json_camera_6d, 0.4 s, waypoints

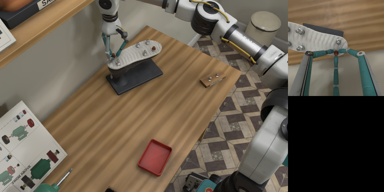R -134 -180 1218, -3 58 82, -97 17 -16, 20, tips 0 -16 200, 15 8 200, -14 9 200. Base. Camera 1071, 3 -58 -81
{"arm": {"position": [-0.134, -0.180, 1.218], "rotation": [0.233, 0.798, -0.555, -0.972, 0.174, -0.158], "gripper": 0.020, "thumb": [0.000, -0.016, 0.200], "index": [0.015, 0.008, 0.200], "middle": [-0.014, 0.009, 0.200]}, "base": [0.000, 0.000, 0.000]}

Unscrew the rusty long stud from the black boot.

{"arm": {"position": [-0.134, -0.180, 1.218], "rotation": [0.235, 0.798, -0.555, -0.972, 0.175, -0.159], "gripper": 0.000, "thumb": [0.000, -0.004, 0.197], "index": [0.002, 0.001, 0.197], "middle": [-0.003, 0.002, 0.197]}, "base": [0.000, 0.000, 0.000]}
